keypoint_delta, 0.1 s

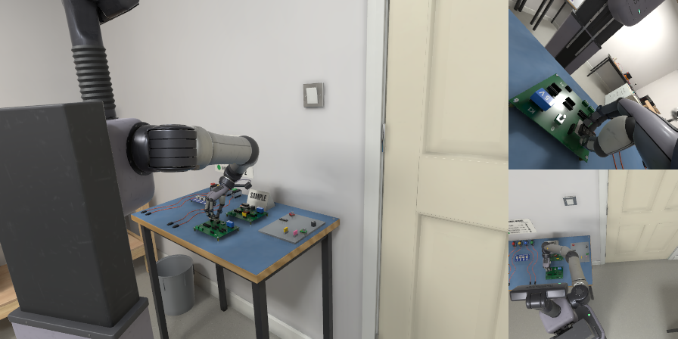R -181 453 1096, -14 99 -7, -78 -15 -60, 11, tips 10 26 104, 20 49 105, 6 51 105, -9 36 48. Base. Camera 495, -2 25 97, 100 7 0

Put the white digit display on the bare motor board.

R500505500492498493509501506t501508498i499496499m500497499r500500500 B500500500
